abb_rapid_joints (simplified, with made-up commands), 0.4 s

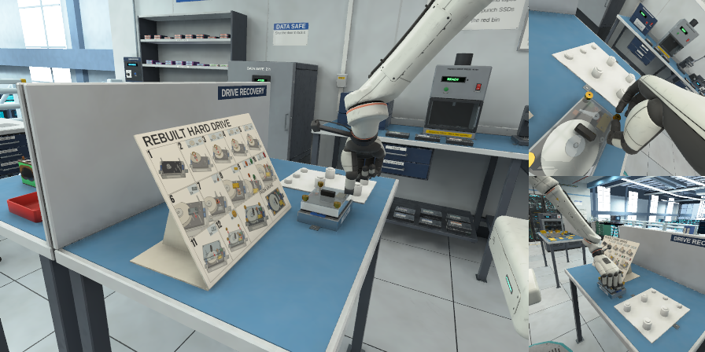R joints 12 18 126 -76 49 109, 511 -223 54, 0 -3 -100, 13 -99 3, 8, tips 24 46 154, 25 87 157, 9 62 105, -14 56 92, -30 55 84. Torso joints 590. Base. Camera 341 658 369, 43 -85 -31, -88 -47 4
MoveAbsJ [11.6,18.1,125.6,-76.0,48.6,109.5], v10, fine, tool0;
g_MoveTo 7.7;
Set_thumb [23.9,45.5,154.3];
Set_index [25.2,87.4,156.8];
Set_middle [8.9,61.7,104.6];
Set_ring [-13.8,56.4,92.4];
Set_little [-30.3,55.4,84.4];
Set_torso [590.3];
Set_base [0.0,0.0,0.0];

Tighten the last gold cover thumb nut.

MoveAbsJ [13.2,15.4,129.9,-82.4,40.6,110.8], v80, fine, tool0;
g_MoveTo 7.9;
Set_thumb [23.9,45.4,154.3];
Set_index [25.1,87.2,156.7];
Set_middle [8.8,61.8,105.0];
Set_ring [-13.9,57.1,93.4];
Set_little [-29.9,55.3,84.6];
